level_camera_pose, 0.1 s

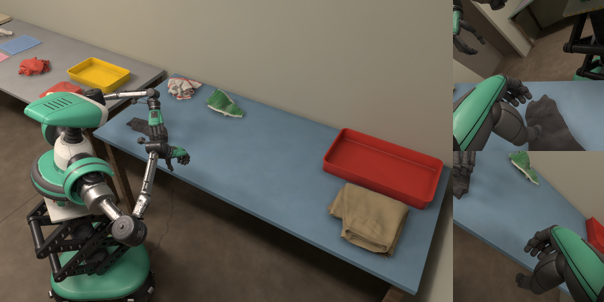R -256 1127 1118, -1 100 0, 54 0 84, 40, tips 15 19 124, 21 74 125, 4 75 126, -12 75 122, -28 77 109. L -411 1229 1435, 1 99 -17, -13 17 98, 50, tips 15 -15 124, 21 -79 125, 4 -79 125, -13 -80 121, -28 -82 109. Base. Camera 1296, -2 68 73, 100 3 0
R436782530499600500554500584040t500500500i500500500m500500500r500500500l500500500 L397807609501599483487517598050t500500500i500500500m500500500r500500500l500500500 B500500500

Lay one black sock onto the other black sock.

R436782529499600500554500584041t500499500i500499500l500501500 L397808604499599487487513598044t500496500i500502500m500501500r500504500l500504500
